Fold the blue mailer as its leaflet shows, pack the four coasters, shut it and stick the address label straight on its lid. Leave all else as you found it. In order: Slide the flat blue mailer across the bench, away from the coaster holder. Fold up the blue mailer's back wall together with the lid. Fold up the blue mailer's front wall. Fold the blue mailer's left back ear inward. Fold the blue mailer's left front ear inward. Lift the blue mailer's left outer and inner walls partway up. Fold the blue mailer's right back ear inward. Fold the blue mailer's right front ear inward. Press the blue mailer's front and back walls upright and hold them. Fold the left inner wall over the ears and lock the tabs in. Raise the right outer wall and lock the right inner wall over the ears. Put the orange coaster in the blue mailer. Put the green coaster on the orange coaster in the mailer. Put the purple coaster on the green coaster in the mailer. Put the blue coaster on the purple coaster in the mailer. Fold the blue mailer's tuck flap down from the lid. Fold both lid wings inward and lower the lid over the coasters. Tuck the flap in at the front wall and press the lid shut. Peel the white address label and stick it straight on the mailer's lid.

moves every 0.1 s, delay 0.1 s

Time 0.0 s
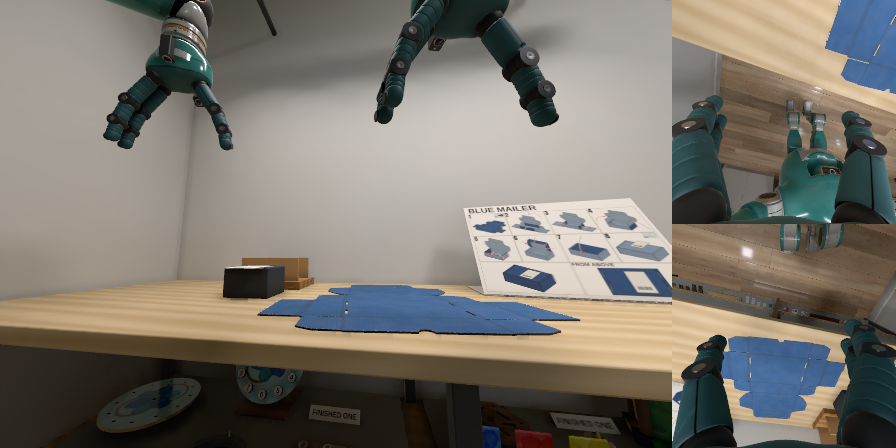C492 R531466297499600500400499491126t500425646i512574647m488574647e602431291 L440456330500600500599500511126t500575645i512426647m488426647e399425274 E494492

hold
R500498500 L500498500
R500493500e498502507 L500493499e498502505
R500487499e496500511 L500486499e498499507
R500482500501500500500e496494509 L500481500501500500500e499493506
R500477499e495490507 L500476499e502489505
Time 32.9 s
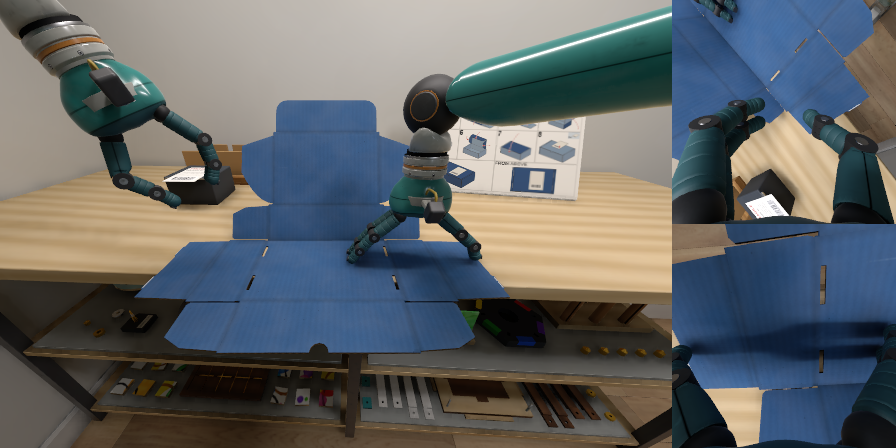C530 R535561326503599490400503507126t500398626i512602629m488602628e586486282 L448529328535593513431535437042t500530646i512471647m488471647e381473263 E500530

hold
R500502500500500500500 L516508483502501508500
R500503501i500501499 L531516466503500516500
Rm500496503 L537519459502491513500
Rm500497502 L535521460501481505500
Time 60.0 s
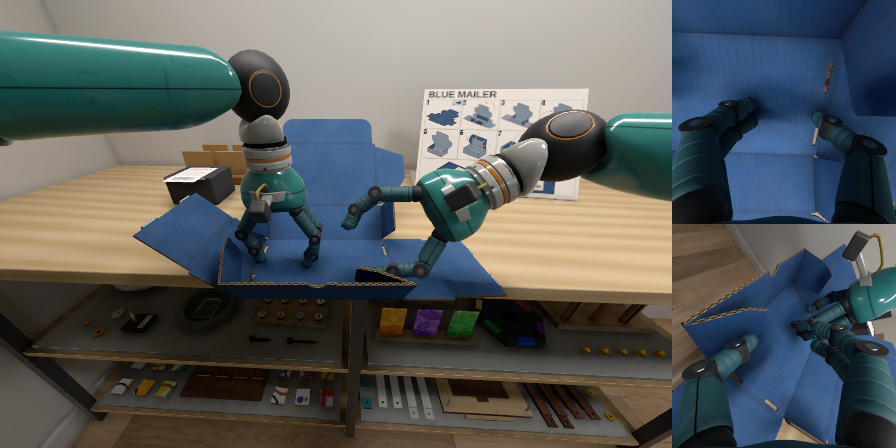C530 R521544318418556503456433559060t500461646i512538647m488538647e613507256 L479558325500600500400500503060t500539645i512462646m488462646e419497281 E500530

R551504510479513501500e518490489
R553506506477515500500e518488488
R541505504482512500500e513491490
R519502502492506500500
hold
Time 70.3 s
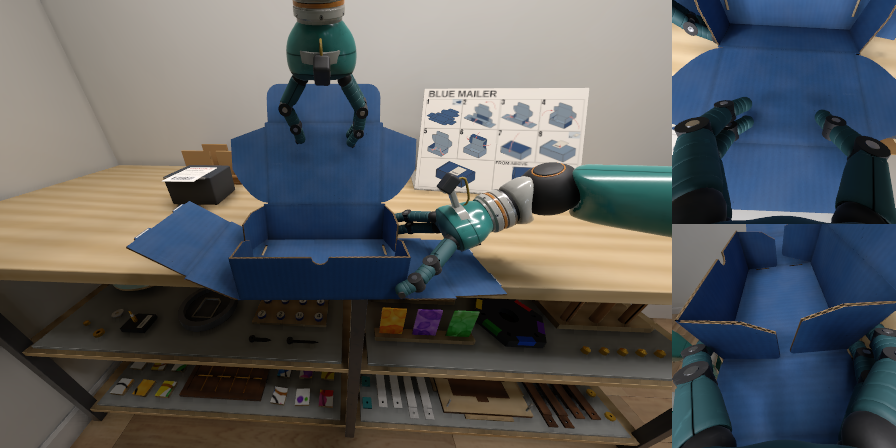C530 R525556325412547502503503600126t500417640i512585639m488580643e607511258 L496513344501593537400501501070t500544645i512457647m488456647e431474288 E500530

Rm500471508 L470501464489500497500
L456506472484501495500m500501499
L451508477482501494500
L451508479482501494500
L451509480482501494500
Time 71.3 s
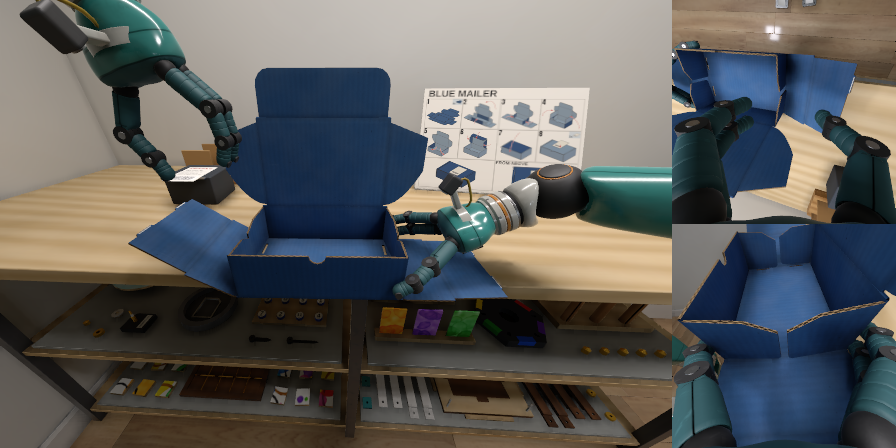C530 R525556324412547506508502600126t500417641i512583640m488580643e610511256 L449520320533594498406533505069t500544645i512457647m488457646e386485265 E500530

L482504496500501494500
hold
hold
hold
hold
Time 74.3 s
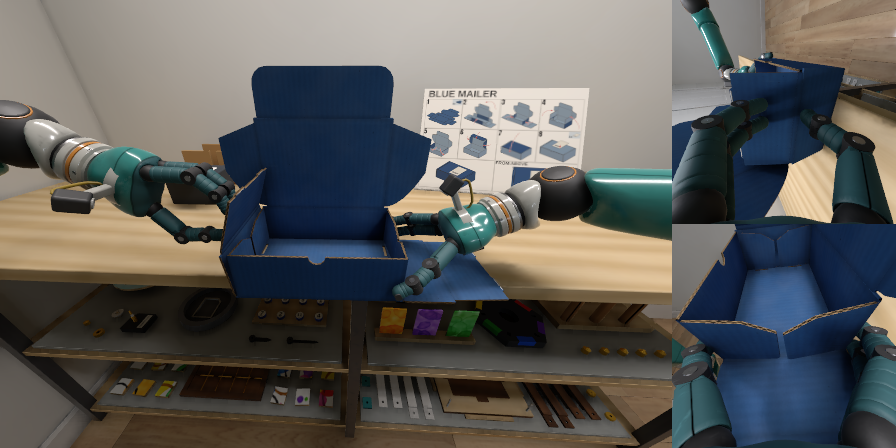C530 R525556324412547506508502600126t500416640i512579642m488578644e610511256 L464538318585553496447585502035t500527646i512474646m488475646e387512252 E500530

L509502500501500522500
L507504500500500523500
L506507499500500523500
Ri500486505m500479506 L506511499500500523500m500501500
L505514499501501522500
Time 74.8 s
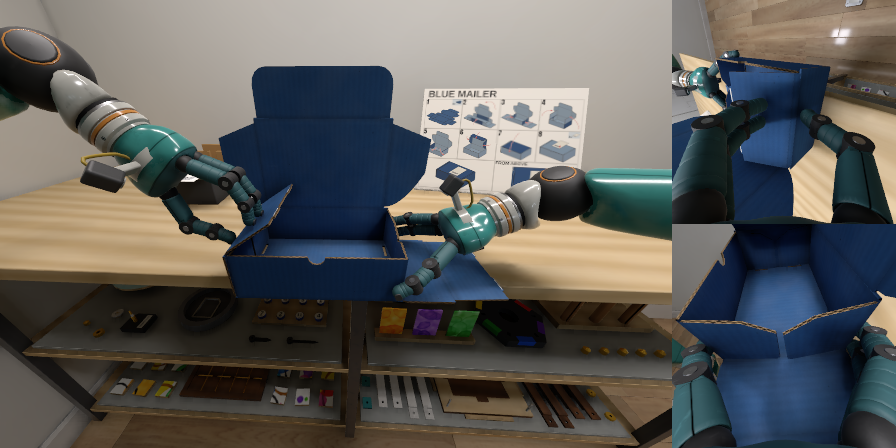C530 R525556324412547506508502600126t500416640i512579643m488578644e609511256 L467541318560580498420560503038t500527646i512474646m488470647e389501261 E500530

L505513500501501522500m500504499
L505510500500500523500m500504499
L505511499500500523500
Ri500485505 L505510499501500523500i500501501m500503500
L503509500501500523500
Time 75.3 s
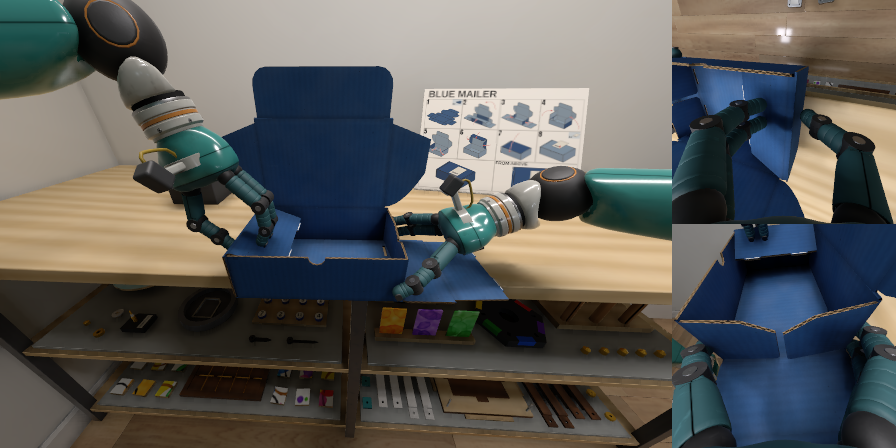C530 R525556324412547506508502600126t500415640i512578643m488578644e609511256 L468546318524597499403524505037t500527646i512473646m488473646e399495273 E500530

L503509500501500523500i500502501
L502509500501500523500
L502508500501500523500
Ri500484506m500481506 L502508500500500523500e537489517
L501507500500500521500e535484516
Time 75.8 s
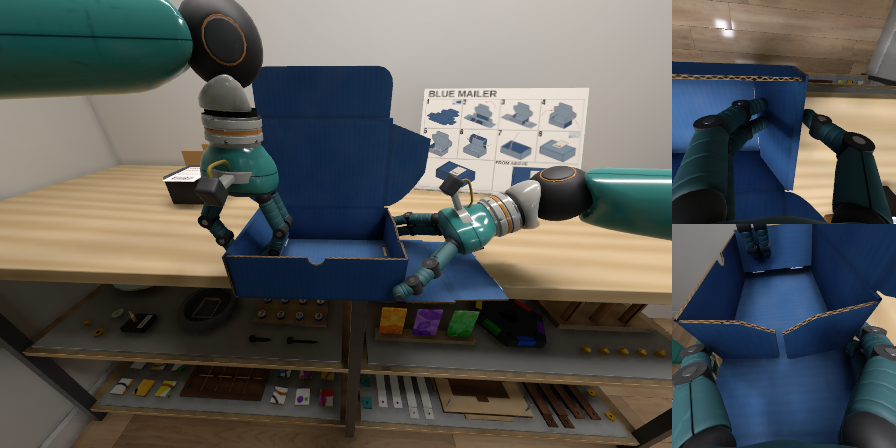C530 R525556324412547506508502600126t500415639i512578643m488578644e609511256 L469550318479598501402479505035t500527646i512475647m488475646e417490282 E500530

L500504500500500514500e522487510
Li500499500m500499500
hold
hold
L498503499500500495500t500495500i500501500
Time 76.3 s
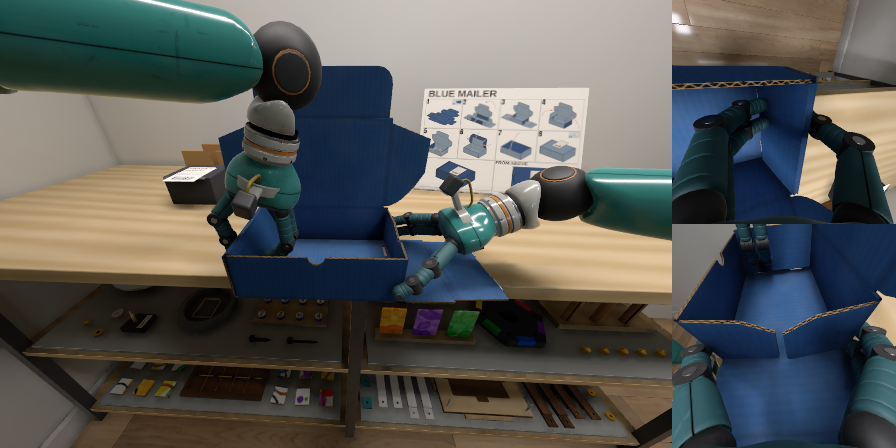C530 R525556324412547506508502600126t500415639i512578643m488578644e610511256 L469551318467594501406467505035t500527646i512474647m488475646e422487285 E500530

L496505498500499491500i500501500
L495505498500499489500t500495500
L495504499499500489500t500495500
L496504500499501489500t500495500
L496504500499500489500t500495500
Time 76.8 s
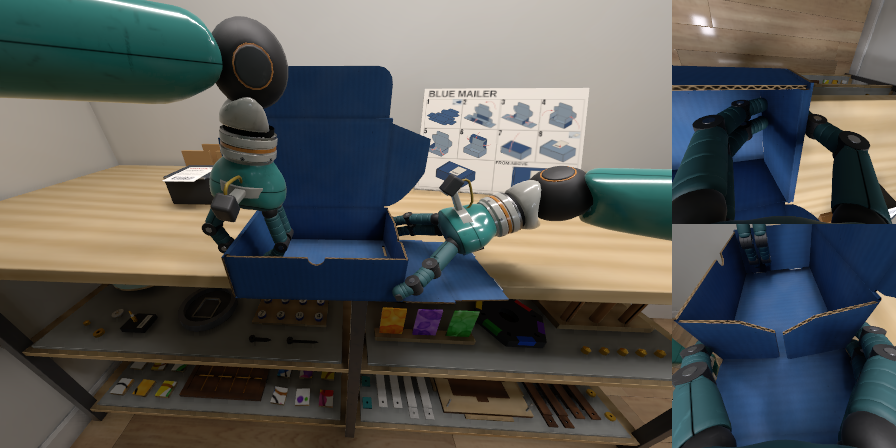C530 R525556324412547506508502600126t500415639i512578643m488578644e610511256 L468553318483599501401483504029t500521646i512474647m488474646e412489281 E500530

Rm500482505 L497504500500500488500t500495500
L496503501500500489500t500495500
L497502500499500490500t500495500
L497501500499500491500t500495500
L498501501500500492500t500496498i500505499m500504499
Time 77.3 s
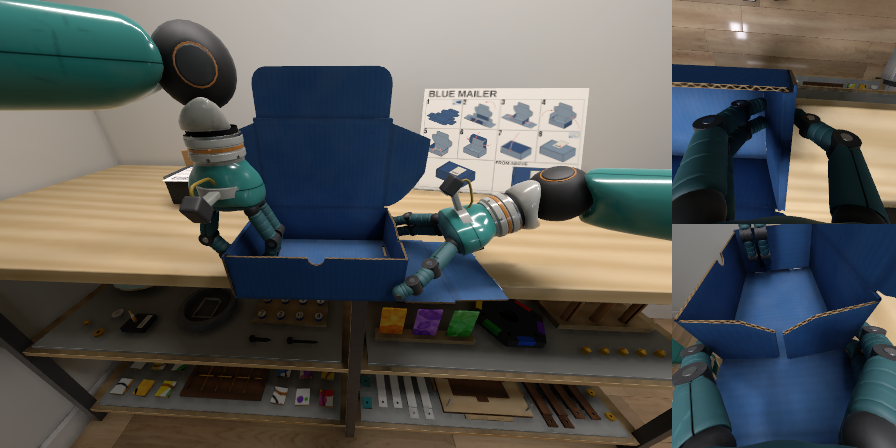C530 R525556324412547506508502600126t500415639i512578643m488578644e610511256 L467554318505600499400505504023t500513646i512473647m488473647e403492276 E500530

L498501501500500492500t500488494i500513496m500512497
L498501500500500491500t500481489i500520493m500519494
L498501500500500491500t500480489i500520493m500519494
L500500501500500491500t500481490i500515495
Rm500484505 L501500501500500491500t500484492i500511497m500510497
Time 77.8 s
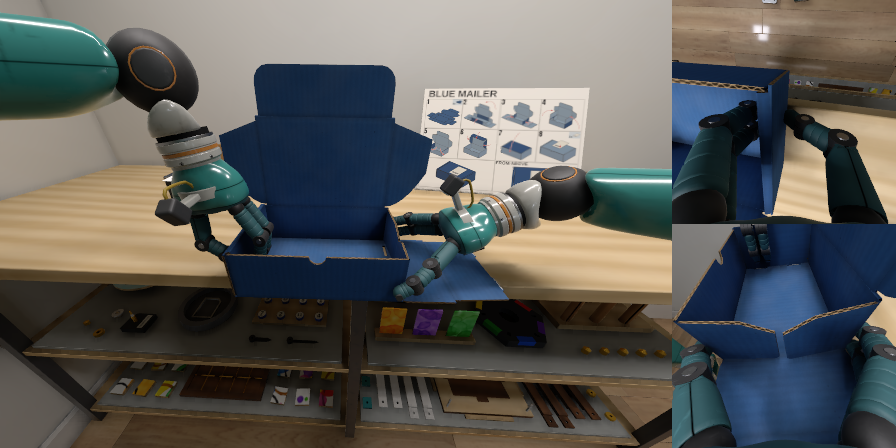C530 R525556324412547506508502600126t500415639i512578643m488578644e610511256 L465555318520598499402520504004t500506642i512484644m488485644e396494271 E500530

L500500501499500491500
L500500501500501492500t500485493i500512496
L501499501500500495500t500485492i500514495m500513495
L502499500500500498500
hold
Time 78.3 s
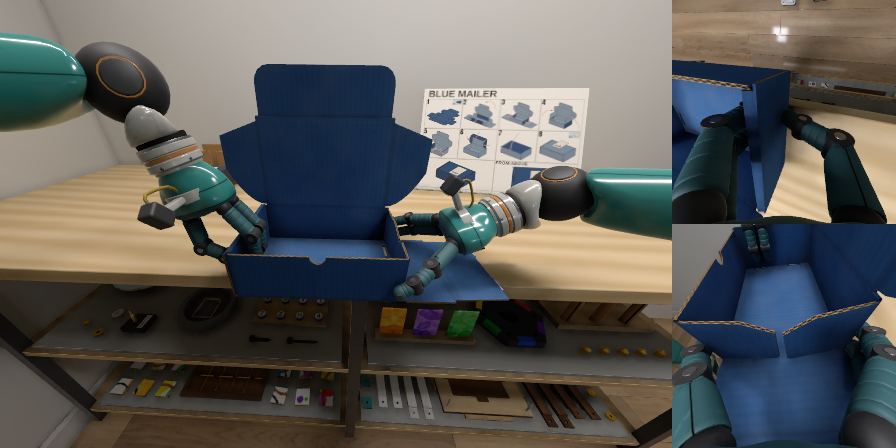C530 R525556324412547506508502600126t500415639i512578643m488578644e610511256 L465555318530595499405530504004t500504642i512484645m488483645e393496268 E500530

hold
R500500500500500500500
hold
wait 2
R500500500
hold
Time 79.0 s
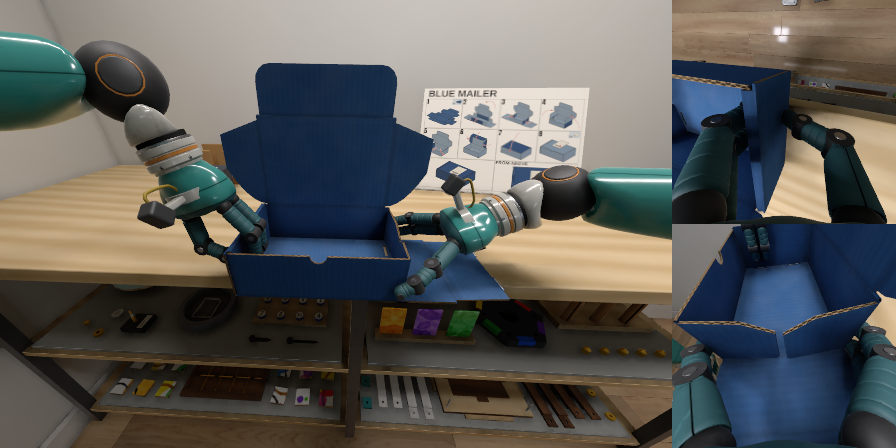C530 R525556324412547507509502600126t500415639i512578643m488578644e610511256 L465554318530595499405530504004t500504642i512483645m488483645e393496268 E500530

Lt500485493i500515494m500514495
hold
Rt500517507i500485505m500486505
Rt500508504i500493503m500493503 Lt500489495i500512495m500511495
Rt500499500i500501500m500501500 Lt500493497i500510497m500509497
Rt500498499i500502499m500501499 Lt500495498i500508497m500507497
Rt500497498i500502498m500502498 Lt500496499m500506498
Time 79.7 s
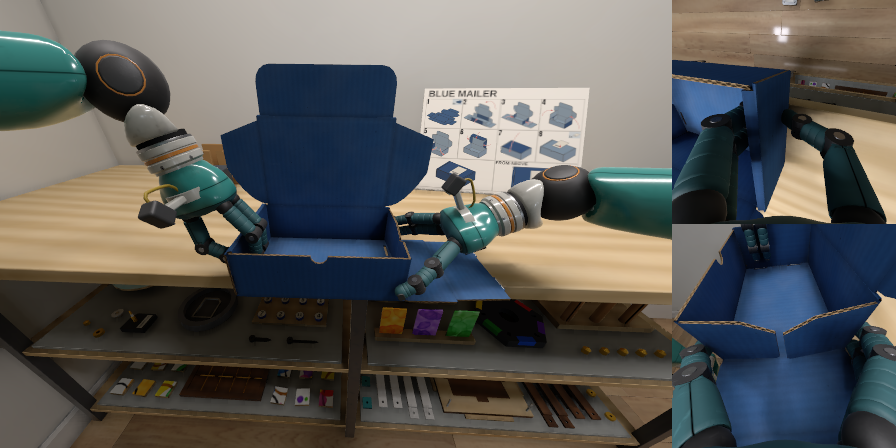C530 R525556324412547506508502600126t500413638i512580642m488579643e610511256 L465554318530595499405530504005t500505643i512483646m488483645e393496268 E500530

Rt500497497i500503497m500504497 Lt500497499i500506498m500505498
Rt500492493i500511493m500512492 Lt500497499
Ri500512493m500513492 Lt500498499i500505498m500504498
Rt500495496
Ri500505497 Lt500498500
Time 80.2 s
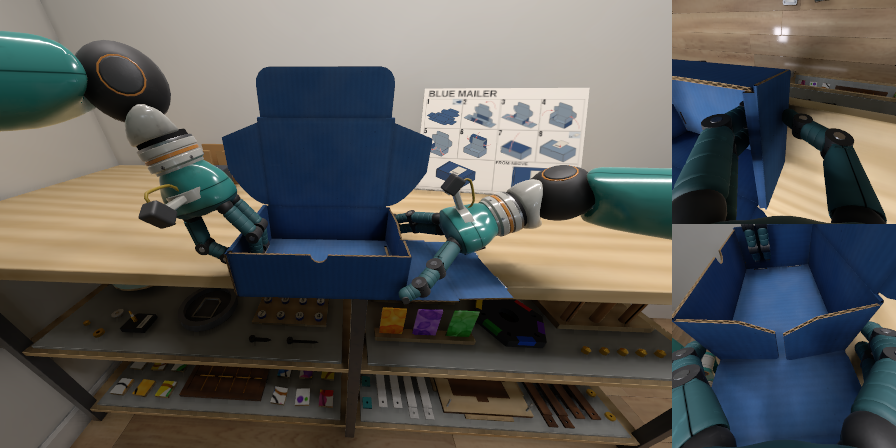C530 R525556324412547506508502600126t500405632i512591635m488592635e610511256 L465554318530595499405530504006t500506643i512483646m488483645e393496268 E500530

Lt500497500i500506498m500505498
R512498498500500499500i500502499m500501499
R531495494502499497500
R532485486508497491500
R516475476515494483500 L500500500
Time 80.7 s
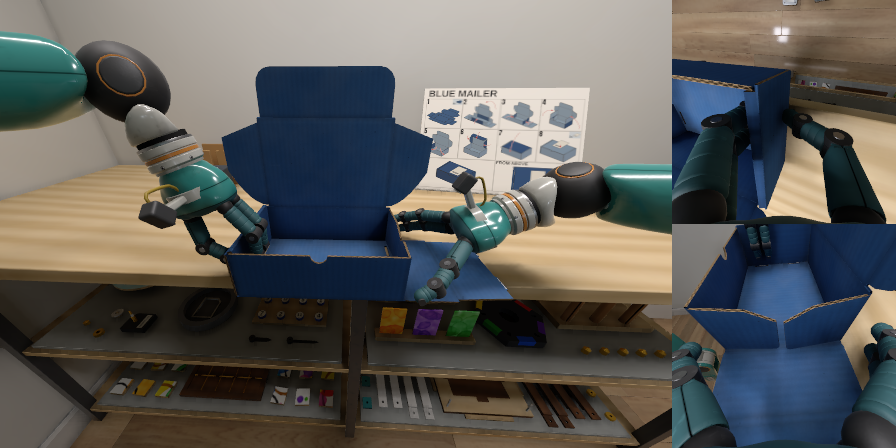C530 R534554322414550507508499600126t500405631i512594634m488593634e617506252 L465555318530595499405530504006t500506644i512483646m488483645e393496268 E500530

R499470475519490479500
R489472481519486479500
R483476490517482480500
R479480497515478481500
R476482502513476483500e475480534
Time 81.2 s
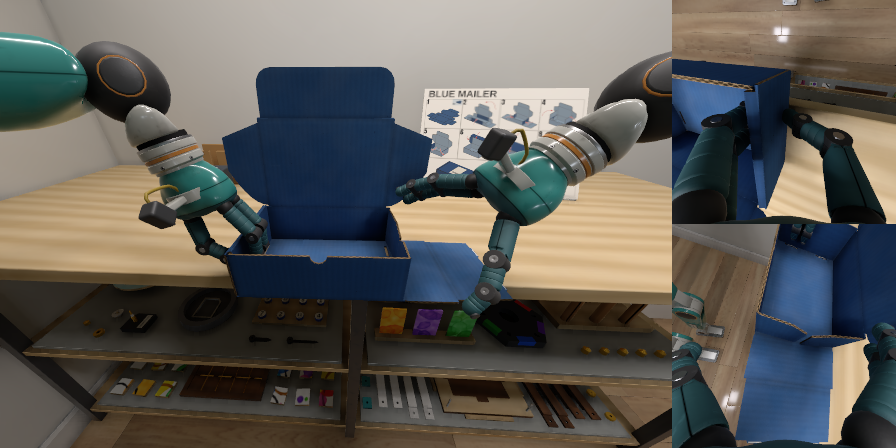C530 R530540313437578508472468591126t500405631i512594633m488593634e620488258 L465555318530595499405530504006t500506644i512483646m488483645e393496268 E500530

R475483504513475483500
R475484505513475483500
R474486506512475484500
R471491512512475484500
R467498520511474485500
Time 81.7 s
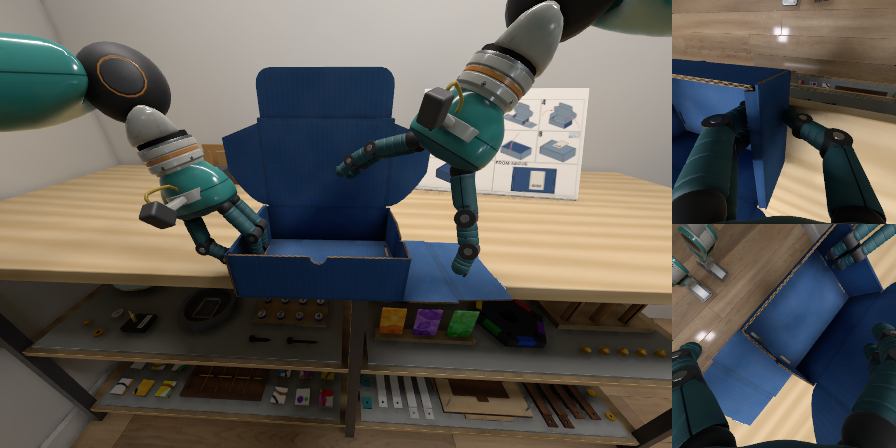C530 R518532316459591504430466562126t500405631i512594633m488593634e602479276 L465555318530595499405530504006t500506644i512483646m488483645e393496268 E500530

R464505526510474486500
R462509531509474486500
R463514531509475487500
R465520529508476489500
R476522521506483492500
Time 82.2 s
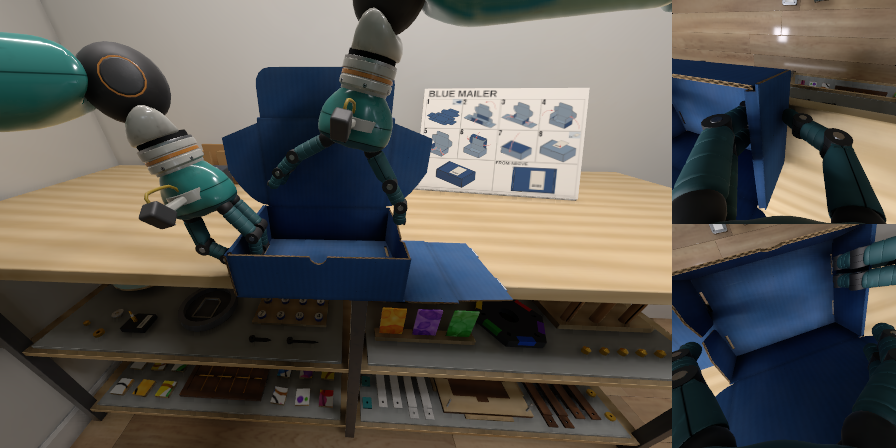C530 R499537331482598505403481516126t500405631i512594633m488593634e568477287 L465555318530595499405530504006t500506644i512483646m488483645e394496268 E500530

R489520510
R498514503502499500500
hold
hold
R500500500
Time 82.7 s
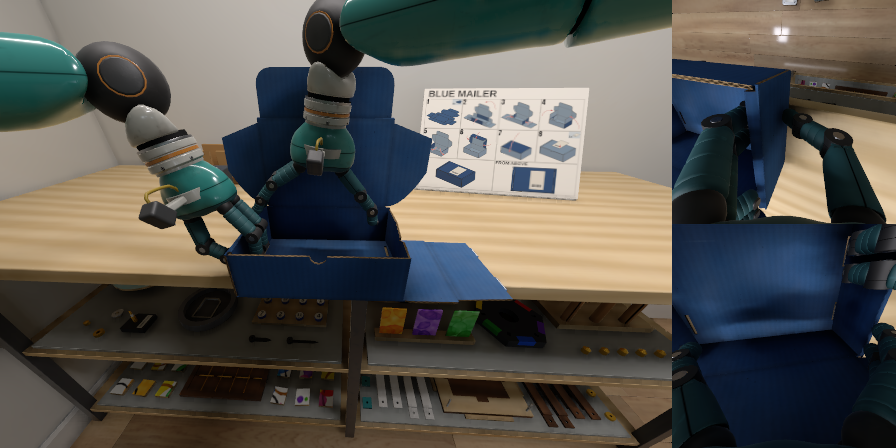C530 R495544335486599508401486504126t500405631i512594633m488593634e562480287 L465555318530595499405530504006t500506644i512483646m488483645e393496268 E500530

hold
hold
hold
R501499499 L501499499
hold
hold
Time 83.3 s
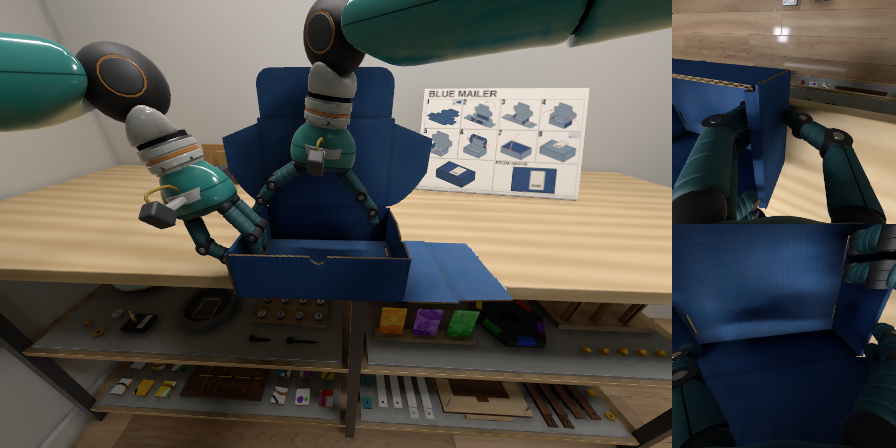C530 R495544335486599508401486504126t500405631i512594633m488593634e563480287 L466555317530595499405530504006t500506644i512483646m488483645e393496268 E500530

hold
R499506500
R499511500
R500514499e498503500
R502515499m500502499e499504500
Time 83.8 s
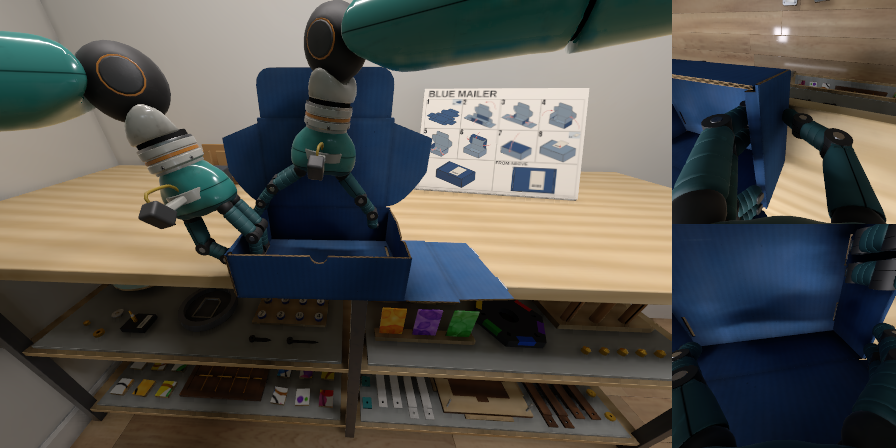C530 R494546335485599508401485504126t500405631i512596633m488593634e563481287 L465555317530595499405530504006t500506645i512483646m488483645e393496268 E500530

R504517500 Lt500495498i500506498
R506519500i500497501
R507521499i500495503m500497502 Lm500504499
R508523499i500493504m500495503 Lt500494497
R507522499i500497502m500498501
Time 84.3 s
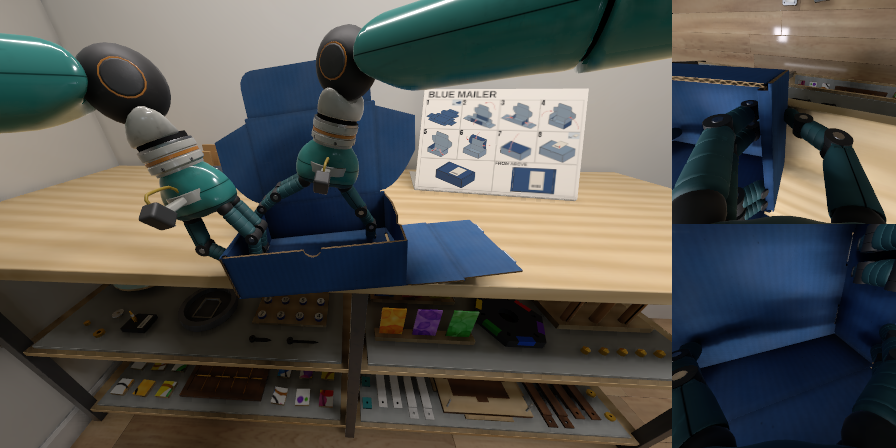C529 R495550336479597509402479504126t500405631i512600630m488599631e566484286 L465555318530595499405530504006t500507645i512484646m488484645e393496268 E500530

Rt500503502i500495503m500496503
Rt500506504i500493505m500493505
Rt500506504
Rt500506504m500491506
R502519499t500505503 L499499501
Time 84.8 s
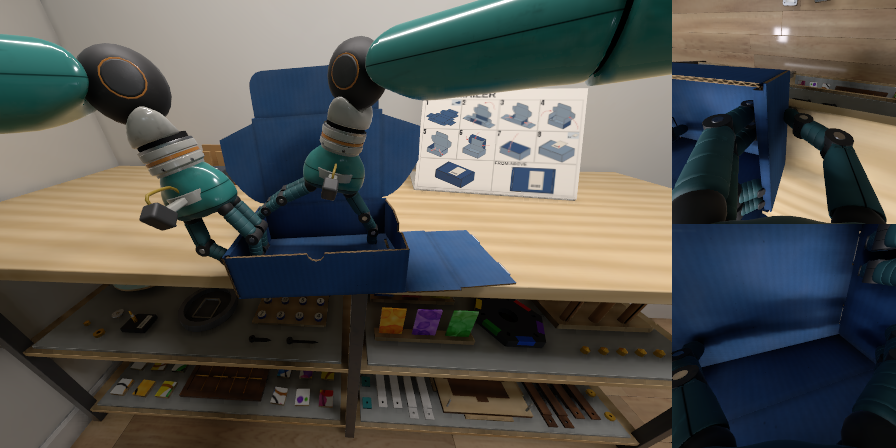C529 R496552336477597509403477503126t500408634i512603628m488602629e568485286 L465555318530595499405530504006t500507645i512484646m488484645e393496268 E500530

R503522499i500491507
hold
hold
hold
hold
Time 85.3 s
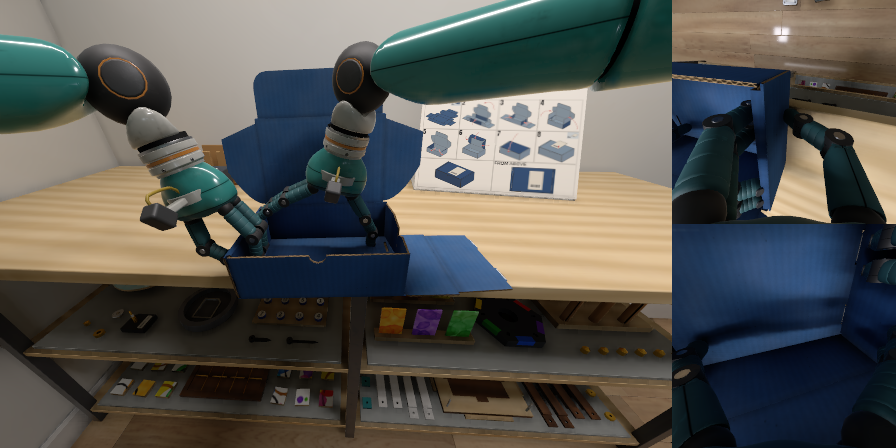C529 R496552336476597509403475503126t500410635i512604627m488603628e569486286 L465555318530595499405530504006t500507645i512484646m488484645e393496268 E500530

R498497498t500509505i500486510m500486510 Lt500497499i500503499m500502499
R496475498t500510506i500485511m500485511 Lt500501500i500501500m500501500
R497458494t500509505i500486510m500486510 Lt500502500i500499500m500499500
R504451488498500494500t500508504i500489506m500489506e502466503 Lt500503500i500498500m500498500
R513465484t500512506i500486506m500486506e513476500 Lt500504500i500496500m500496500
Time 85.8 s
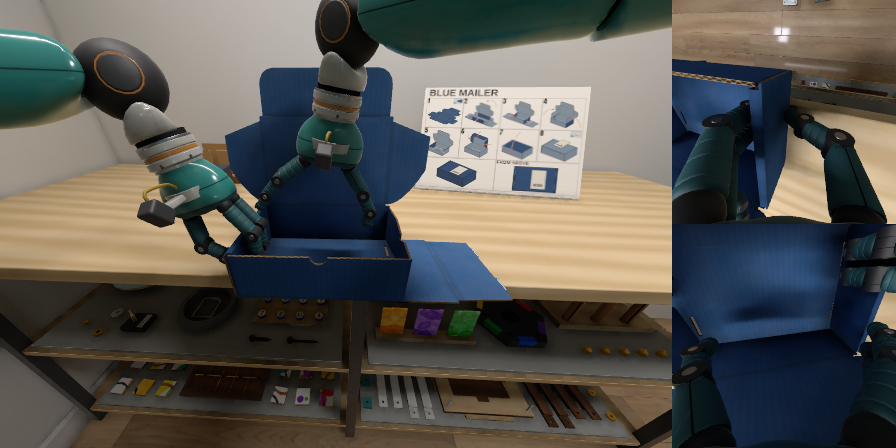C530 R498535332484599507401484504126t500422641i512587639m488586639e568476287 L465554318531595499405531504011t500509645i512482646m488482646e393496268 E500530

R510487490498500498500t500494498i500491505m500491505 Lt500513500i500492500m500491500
Rt500500502i500489507m500489506 Lt500522500i500484500m500483500
R499502500t500501502 Lt500526501i500477500m500477501
Rt500507503i500491504m500491503 Lt500527501i500475500m500475501
Rt500508502i500489502m500490502 Lt500519500i500484500m500483500
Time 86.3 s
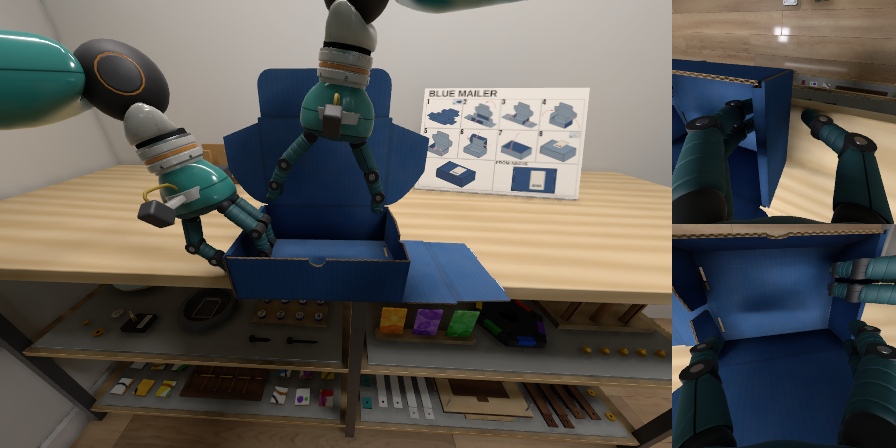C530 R499533330486599506401485505126t500426645i512573646m488572646e571473287 L465554317531595499405531504066t500540646i512457647m488456647e393496268 E500530

Rt500508501i500488501m500486501 Li500494500m500493500
R500500500i500488500m500487500 L500500500m500500499
Rt500508500i500489500m500489500 Lm500502500
Rt500509500i500489500m500489500
Rt500509500i500489500m500488500
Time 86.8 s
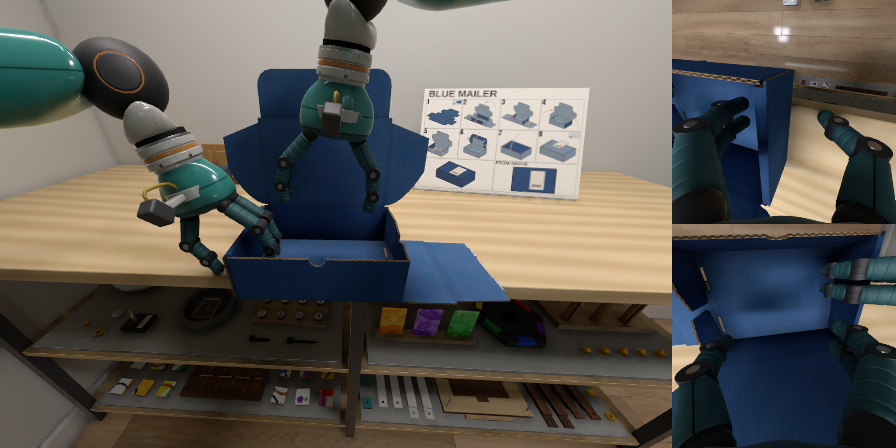C530 R499533330486599506401485505099t500438646i512555647m488554647e570473287 L465554318531595499405531504076t500547645i512454647m488454647e393496268 E500530

R507498493499500501500t500508500i500489500m500488500
R517492483497500502500t500508500i500489500m500489500
R529489475497502506500t500508500i500489500m500490500 L503501500500500503500
R538491471499506511500t500509500i500496500m500495500 L506500500500500508500
R544498473501510516500t500509500i500495500m500496500 L509500500501500512500
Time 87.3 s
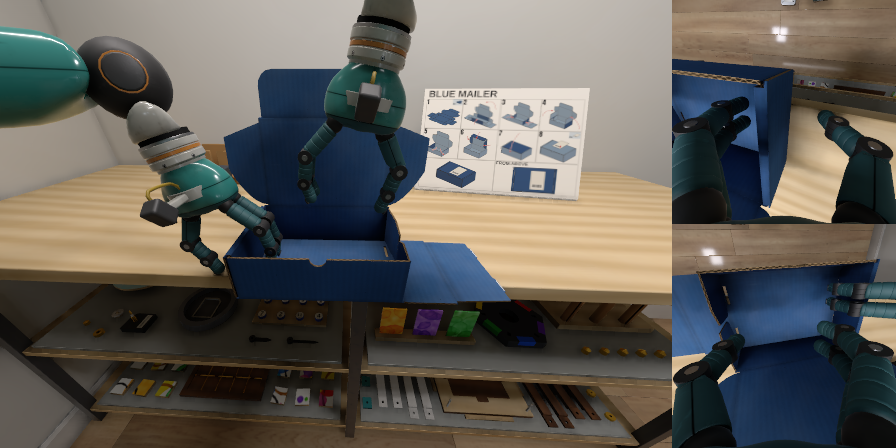C530 R510529320477597504403477509075t500449646i512542647m488540647e589473282 L466554318526597499403526504076t500547645i512454647m488454647e396495270 E500530

R544503478502513519500t500510500i500496500 L510500500501500513500
R543507480503514520500t500505500i500499500m500499500e570511451 L510500502500500513500
R542507480504515521500t500508499i500491499m500490499 L510501504500500513500
R541510481505514521500t500503500i500499500m500499500 L513501508500501513500
R543514481506513522500t500507499i500494499m500495499 L518502514500501513500
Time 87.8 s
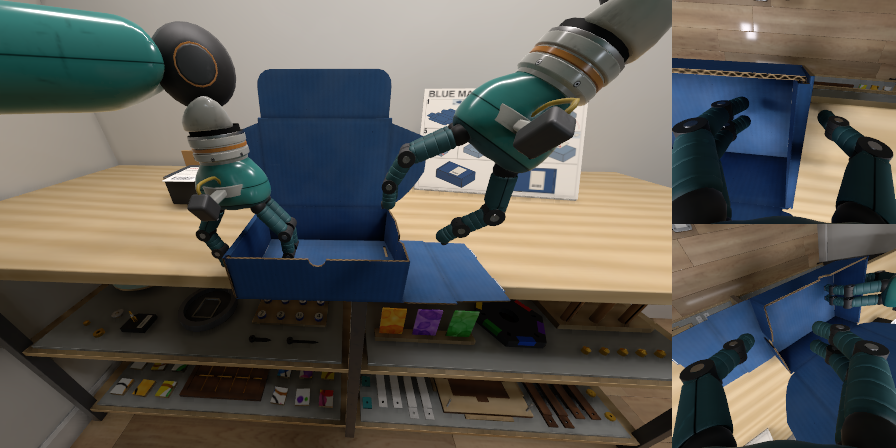C530 R534533308444579524426439529058t500460646i512536647m488535646e625479255 L472554320499600500400500505076t500547645i512454647m488454647e409492279 E500530

R542517482507511522500t500501500i500502500m500504500 L516503514501500510500
R540518484508509520500 L508507507
R535519487509508517500 L501509501500500501500
R529519490507507514500 L500510499
R524520492505505511500e506521467 L501508500
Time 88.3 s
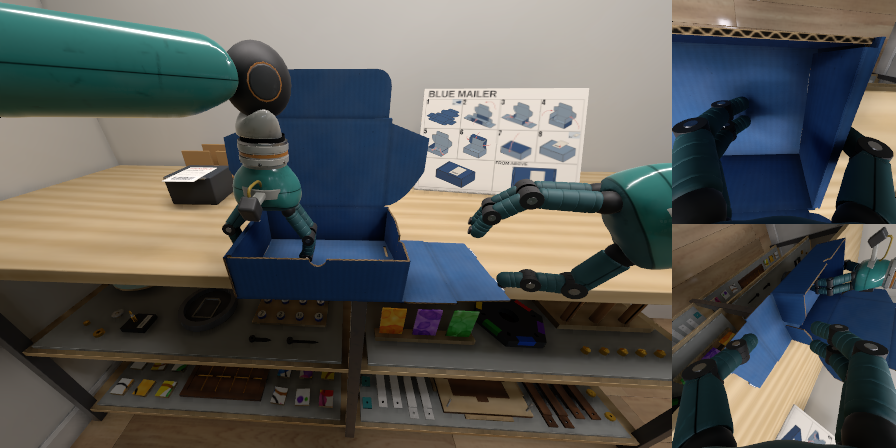C530 R551540301428556542452417528059t500461645i512537646m488538646e639480224 L476557323493600500400493505076t500547645i512454647m488454647e418492282 E500530

R522520493505504509500e502533465 L501508500
R517521494504503506500 L500508500i500499500
R512521495
R505514498500501500500
R501506500 Li500497501m500497501
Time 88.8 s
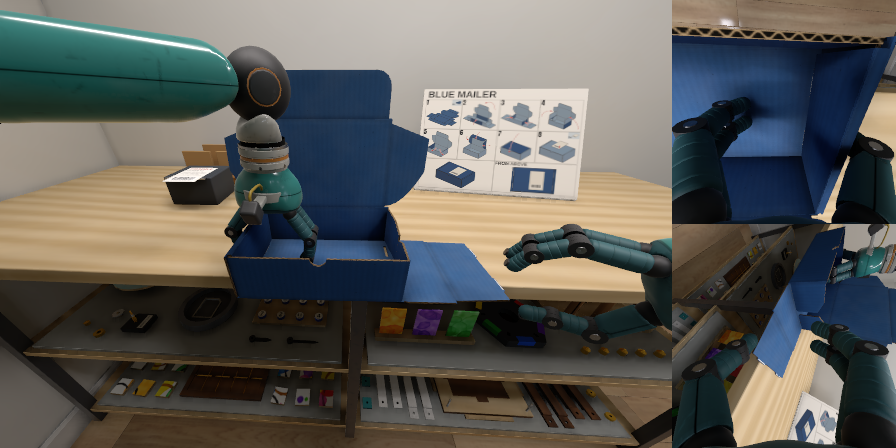C530 R559550298426547548461412526059t500461645i512537646m488538646e639494212 L476557323495600500400495506075t500548645i512456646m488456646e418493282 E500530

Lt500498501
Li500496501m500496501
hold
Lt500498500i500496501
Li500495501m500496501
R500500502 Lm500495501
hold
Li500495501
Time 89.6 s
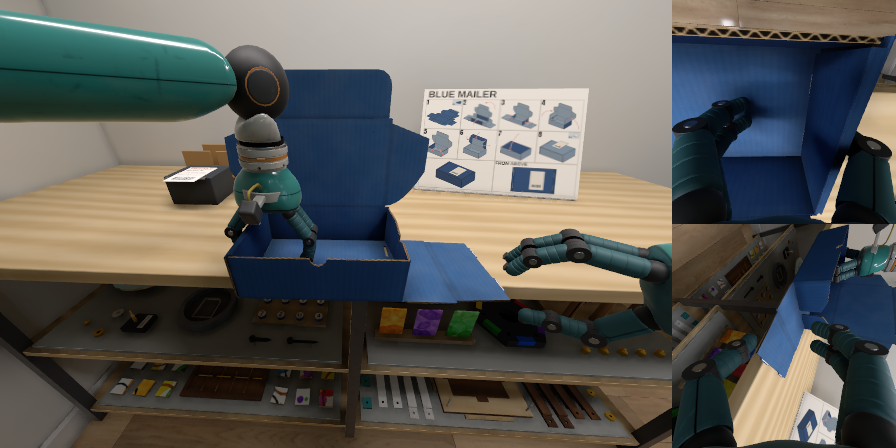C529 R559550298426547548460412526059t500461645i512537646m488538646e639494212 L476557323495600500400495506075t500547646i512455647m488455647e418493282 E500530

hold
Lm500495501
R500504502 Li500494501
R499513505500499500500 Lt500498499
R497517509 Lm500494500
R496510514 L501508500t500499499
R496502518 Li500494500
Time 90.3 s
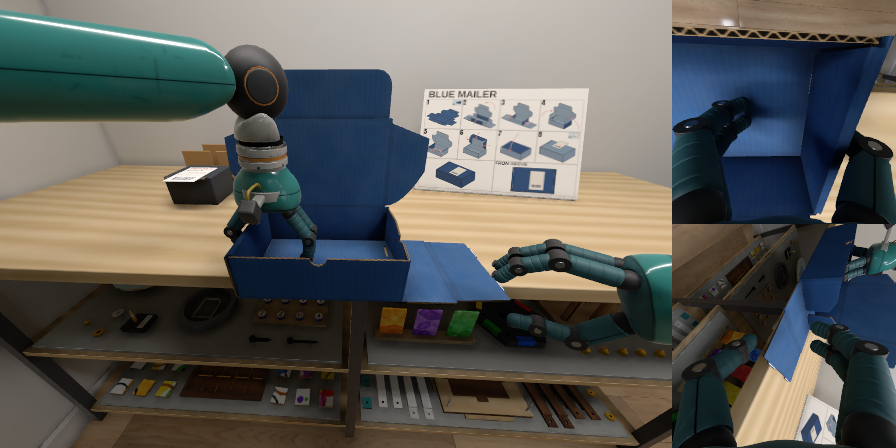C529 R558555302425547547460412525059t500461645i512537646m488538646e636499215 L476557323495600500400495506075t500547645i512455647m488455647e418493282 E500530

R496500519 Lt500499500
R494495516499498498500e498491522
R492481510495492492500e503464533 Li500493500
R490468505493488486500e503448539
R487465503492487483500e498451538
